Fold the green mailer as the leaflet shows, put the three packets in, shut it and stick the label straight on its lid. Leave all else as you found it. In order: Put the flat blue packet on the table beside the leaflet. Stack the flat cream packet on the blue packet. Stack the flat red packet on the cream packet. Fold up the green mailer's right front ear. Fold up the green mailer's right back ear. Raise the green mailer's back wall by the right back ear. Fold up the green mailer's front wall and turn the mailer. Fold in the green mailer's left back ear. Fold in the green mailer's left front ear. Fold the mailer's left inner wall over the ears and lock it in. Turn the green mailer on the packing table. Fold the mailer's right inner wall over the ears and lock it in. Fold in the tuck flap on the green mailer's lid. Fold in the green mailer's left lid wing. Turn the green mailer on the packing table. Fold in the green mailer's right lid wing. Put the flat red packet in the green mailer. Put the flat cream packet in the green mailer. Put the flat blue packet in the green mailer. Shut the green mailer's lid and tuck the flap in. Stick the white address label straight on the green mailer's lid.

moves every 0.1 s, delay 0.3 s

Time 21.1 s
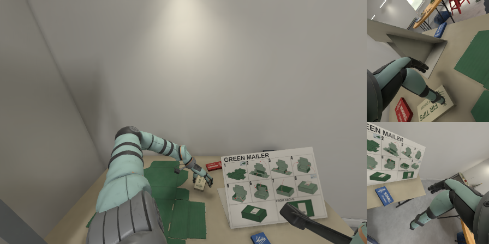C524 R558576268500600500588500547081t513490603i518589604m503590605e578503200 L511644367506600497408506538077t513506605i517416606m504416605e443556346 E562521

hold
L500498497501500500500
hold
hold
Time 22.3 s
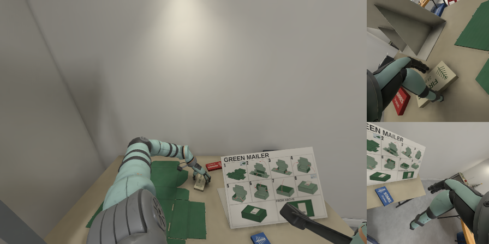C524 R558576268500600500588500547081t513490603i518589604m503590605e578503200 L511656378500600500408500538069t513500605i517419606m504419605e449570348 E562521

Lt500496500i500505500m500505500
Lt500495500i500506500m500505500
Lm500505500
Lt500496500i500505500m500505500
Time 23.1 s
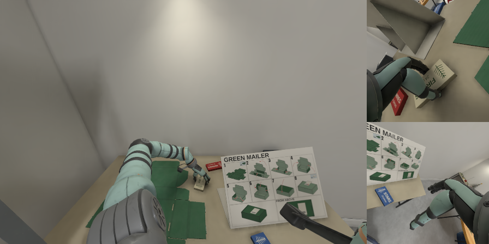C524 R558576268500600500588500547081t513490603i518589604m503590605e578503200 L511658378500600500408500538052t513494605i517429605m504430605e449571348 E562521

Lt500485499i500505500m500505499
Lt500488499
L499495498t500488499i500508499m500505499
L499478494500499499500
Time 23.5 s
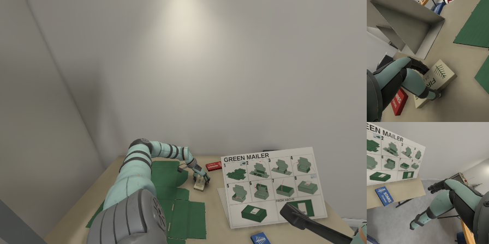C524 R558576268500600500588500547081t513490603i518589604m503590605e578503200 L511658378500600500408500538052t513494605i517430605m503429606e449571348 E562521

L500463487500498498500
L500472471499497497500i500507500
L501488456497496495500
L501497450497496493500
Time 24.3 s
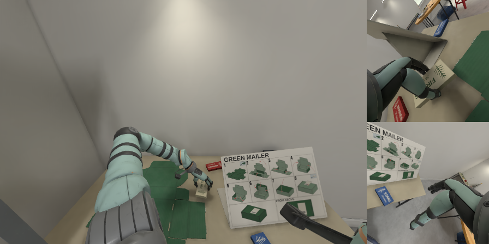C524 R558576268500600500588500547081t513490603i518589604m503590605e578503200 L512647358509600498406509531050t513492604i518430605m503430605e441556345 E562521

L501501449498494495500
L501500449498493495500
L501499449499493496500
L501500450500493497500t502489499e481532486
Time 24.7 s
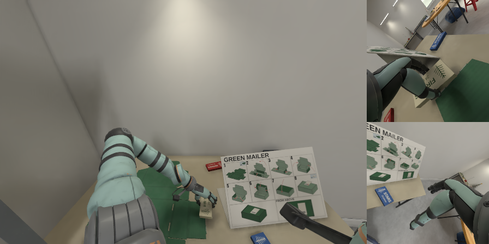C524 R558576268500600500588500547081t513490603i518589604m503590605e578503200 L513648336518598496404518523050t513492604i518430605m503430605e435555342 E562521

L501500450499492497500e482534485
L503500450499492497500
L506499452500492498500e486551474
L514499465501494499500e482567452
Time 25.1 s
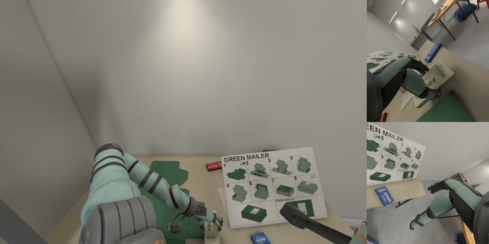C524 R558576268500600500588500547081t513490603i518589604m503590605e578503200 L514648314523597498403523512050t513492604i518430605m503430605e425567337 E562521

L520499478500498501500e483579426
L522497483e499574423
L531496489500499502500t499489499e525560453
L544496499500497504500e550550487
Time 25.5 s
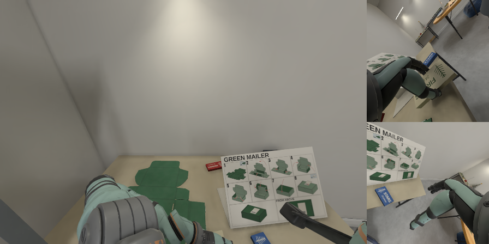C524 R558576268500600500588500547081t513490603i518589604m503590605e578503200 L519649297525597501403525501050t514492604i518430605m503430605e417591322 E562521

L550496506499494507500
L550496507499492509500
L550495507500490511500
L549495507500489512500
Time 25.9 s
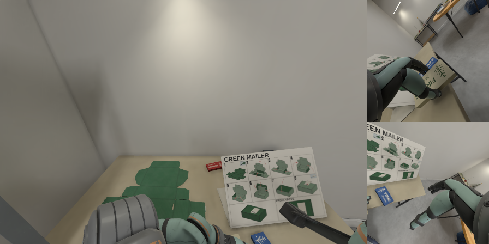C524 R558576268500600500588500547081t513490603i518589604m503590605e578503201 L535648295520598500402520498050t513493604i518430605m503430605e428619302 E562521

L539500504500492509500
L525508502500495505500
L512512502500498502500
L503512501
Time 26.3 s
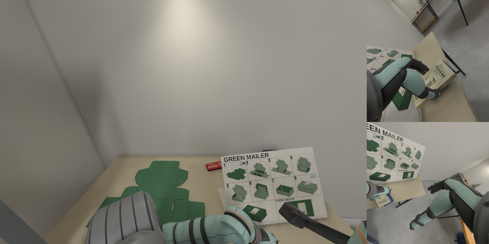C524 R558576268500600500588500547081t513490603i518589604m503590605e578503201 L556647297504600500401504484050t513493604i518430605m503430605e460632302 E562521

L499508500
hold
L499500499
hold
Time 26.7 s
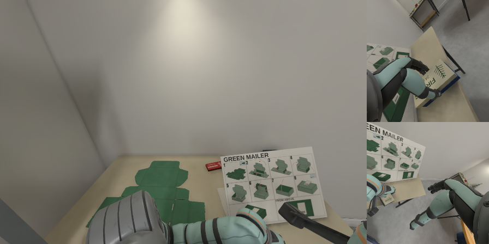C524 R558576268500600500588500547081t513490603i518589604m503590605e578503201 L561653298500600500402500481050t513493604i518430605m503430605e469633301 E562521

Lt501490500
Lt500495500i500503500m500502500
Lt500501500i500499500m500499500
Lt500501500
Lt500501500i500498500m500498500
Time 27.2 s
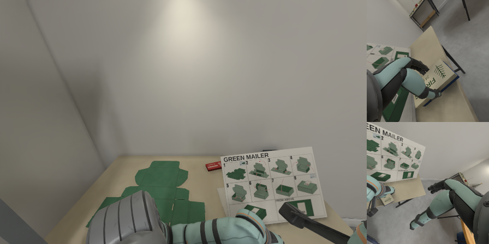C524 R558576268500600500588500547081t513490603i518589604m503590605e578503201 L560653298500600500402500481050t513493604i518430605m503430605e468633302 E562521

Lt500502500i500498500m500498500
Lt500504500i500496500m500496500
Lt500509500i500491500m500491500
Lt500510500i500489500m500489500
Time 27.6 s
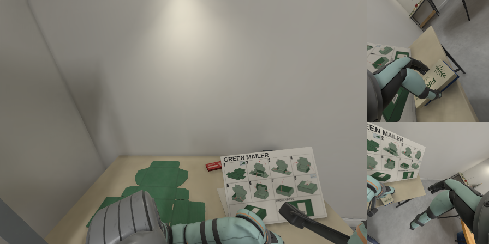C524 R558576268500600500588500547081t513490603i518589604m503590605e578503201 L560653298500600500402500481054t513495604i518429605m503429605e468633301 E562521

Lt500507500
hold
hold
hold
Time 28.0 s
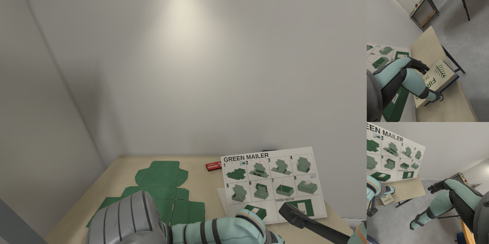C524 R558576268500600500588500547081t513490603i518589604m503590605e578503201 L560653298500600500402500481069t513502604i518420606m503421606e468633301 E562521

hold
L499498499
L492489497500498500500
L481477494500497499500
L473480492501496494500
L470492491503494488500
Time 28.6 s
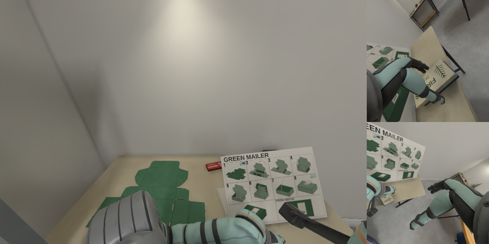C524 R558576268500600500588500547081t513490603i518589604m503590605e578503201 L560653298500600500402500480077t513505604i518416605m503416605e468633301 E562521

L469499491504493484500
L468501491504493483500
L467502490505492484500
L465502489505491485500
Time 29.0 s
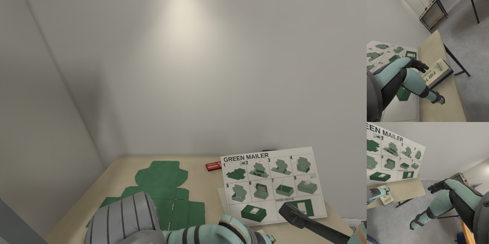C524 R558576268500600500588500547081t513490603i518589604m503590605e578503201 L549647295513599503405513473077t513505604i518416605m503416605e455633297 E562521

L460502489505490486500
L455502488505489487500
L456502498504488490500
L460502515502487495500e474467458
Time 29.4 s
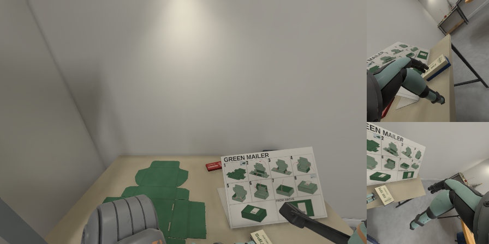C524 R558576268500600500588500547081t513490603i518589604m503590605e578503201 L535648292535593513415538463077t513505604i518416605m503416605e429625284 E562521

L473502532500487498500e489484483
L487501545499486499500e502503503
L495500551499485500500
L498499552498485501500
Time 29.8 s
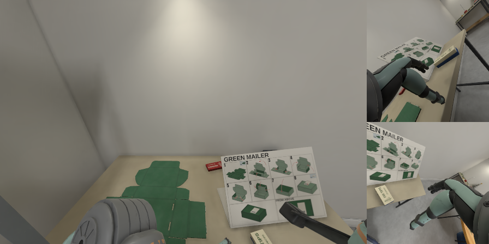C524 R558576268500600500588500547081t513490603i518589604m503590605e579503202 L517649296543587524429549450077t513505604i518416605m503416605e411609262 E562521

L498498552497485501500
L498498551497486502500
L498498551496486502500e518517528
L498498552496485502500e520516529
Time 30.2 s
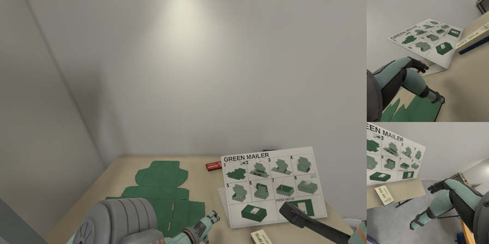C524 R558576268500600500588500547081t513490603i518589604m503590605e578503201 L514649318537588530441547434077t513505604i518416605m503416605e413613266 E562521

L498498552495485502500e523516528
L498498551494485501500e526515528
L498498552494485501500e528514530
L498497552493485502500e530512532
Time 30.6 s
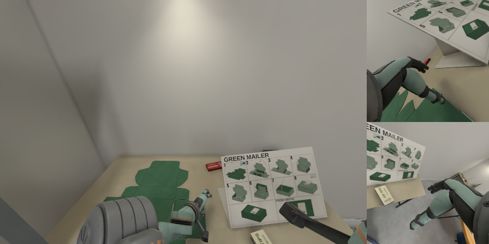C524 R558576268500600500588500547081t513490603i518589604m503590605e578503201 L513649342529591531456541420077t513505604i518416605m503416605e421620279 E562521

L498497551492485501500e533509533
L499497552492485501500e534506533
L502497552491485500500e538504535
L506495551491485500500e543501536
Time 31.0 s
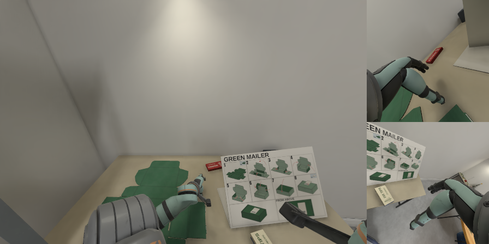C524 R558576268500600500588500547081t513490603i518589604m503590605e578503201 L512649365521594526475531408077t513505604i518416605m503416605e432626292 E562521

L517493547491485500500e552498536
L529491541491485499500e560494535
L537489534491486498500e564488533
L542488529491487498500e563482530
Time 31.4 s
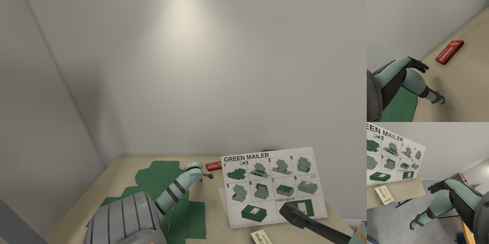C524 R558576268500600500588500547081t513490603i518589604m503590605e578503200 L513649387516597516497517402077t513505604i518416605m503416605e448627307 E562521

L542491525493492499500
L539497522496497499500
L526499514
L510498504
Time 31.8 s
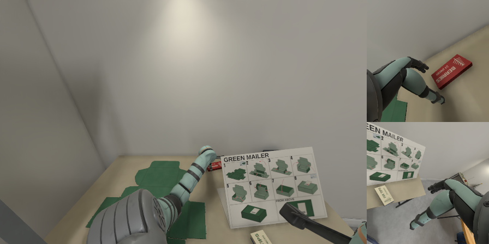C524 R558576268500600500588500547081t513490603i518589604m503590605e578503200 L529646402516599505517503402077t513505604i518416605m503416605e474622321 E562521

hold
hold
L500498499500500500500
hold
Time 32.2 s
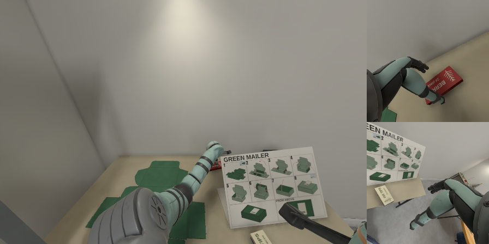C524 R558576268500600500588500547081t513490603i518589604m503590605e577503200 L538646407517599503519500402077t513505604i518416605m503416605e486615327 E562521

L501501499t500496500i500504500m500504500
L500510498t500496501i500502501m500501500
L499519498t500499500i500499500
L499523499t500496500i500503500m500504500
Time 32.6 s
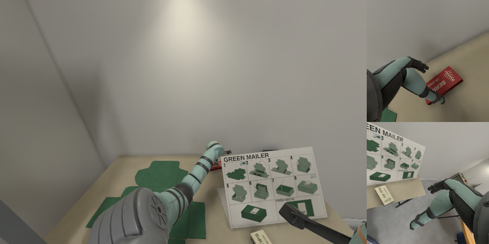C524 R558576268500600500588500547081t513490603i518589604m503590605e578503200 L538646408517599503519500402077t513505604i518416605m503416605e486615327 E562521

L500520499i500502499
L500510498i500503500m500505500
Lt500497500i500503500m500505500
Lt499496500i500504500m500505500
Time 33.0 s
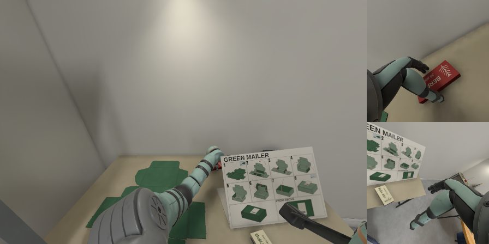C524 R558576268500600500588500547081t513490603i518589604m503590605e578503200 L538655408517599503519500402069t513501605i518419606m503419605e486616326 E562521

Lm500505500
Lt500497500i500503500m500505500
Lt500497500i500503500m500505500
Lt500497500i500504500m500505500
